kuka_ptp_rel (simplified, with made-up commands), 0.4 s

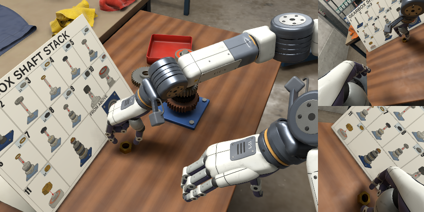R joints 81 13 -85 48 -120 55 -144, 775 -87 772, 0 0 -100, 99 11 0, 24, tips 15 20 124, 15 74 125, 6 43 73, -10 40 65, -21 39 59. L joints 76 36 -58 115 52 -102 63, 543 121 929, 0 0 -100, -100 0 0, 96, tips 15 12 123, 21 -106 124, 4 -106 125, -13 -107 122, -28 -104 102. Torso joints 546. Base. Camera 600 469 1435, 11 -72 -69, -99 -16 0

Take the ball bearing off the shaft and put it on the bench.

R: PTP_REL {A1 -0.01, A2 -0.03, A3 0.00, A4 -0.05, A5 0.01, A6 -0.01, A7 -0.03}
R: GRIP(41.8)
R: SET_thumb({thumb_x 0.4, thumb_y -13.5, thumb_z 0.5})
R: SET_index({index_x 2.1, index_y 13.3, index_z 1.1})
R: SET_middle({middle_x -1.4, middle_y 5.8, middle_z 23.5})
R: SET_ring({ring_x 0.0, ring_y 0.6, ring_z 1.2})
R: SET_little({little_x -0.4, little_y -0.1, little_z 1.0})
